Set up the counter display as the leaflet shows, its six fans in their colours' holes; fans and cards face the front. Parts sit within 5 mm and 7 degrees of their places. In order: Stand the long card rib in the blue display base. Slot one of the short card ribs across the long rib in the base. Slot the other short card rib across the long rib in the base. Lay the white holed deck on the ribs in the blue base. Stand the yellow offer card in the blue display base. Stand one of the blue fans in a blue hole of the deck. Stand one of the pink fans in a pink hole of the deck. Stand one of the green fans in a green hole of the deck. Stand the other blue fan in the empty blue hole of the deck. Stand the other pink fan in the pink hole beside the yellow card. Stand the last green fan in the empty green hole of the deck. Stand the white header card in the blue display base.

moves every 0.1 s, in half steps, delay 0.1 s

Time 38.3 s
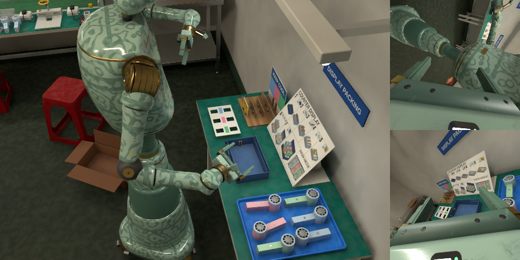C545 R539784498566518573561544434110e433753460 L479756625481562424485421440110e419718683

L581496562540532432500e521508497
L575488559538528442500e517508497
L564484553534524451500e514506497
L553480546530520460500e512504498
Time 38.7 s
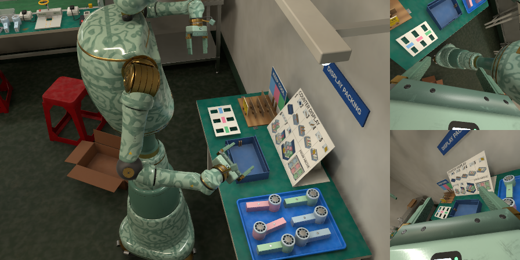C545 R539784498566518573561544434110e433753460 L497755639507585448435464433110e424720682

L542482538526514469500e511504499
L533484530519510478500e508504498
L521488520513508486500e506502499
L510494510508504493500
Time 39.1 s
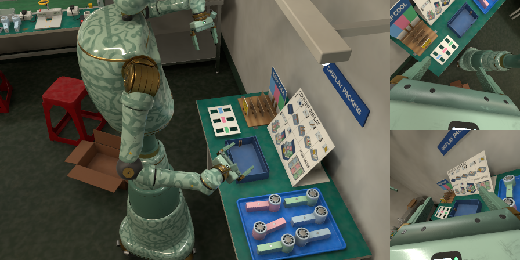C545 R539784498566518573561544434110e433753460 L508751648523590464422495438110e426721682

L502498503
hold
hold
hold
R500498500
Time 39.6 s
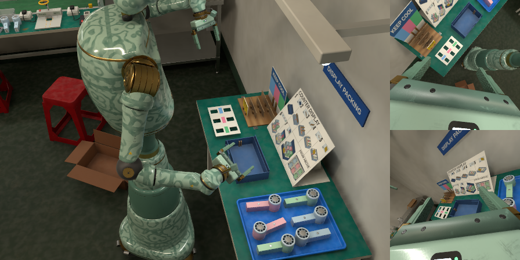C545 R539784498566518573561544434110e433753460 L509751649525591466421500439110e427720682

R505494502502502499500
R515484506505504497500e509500500
R526472509509506495500e516500496
R538460511513508495500e522502494
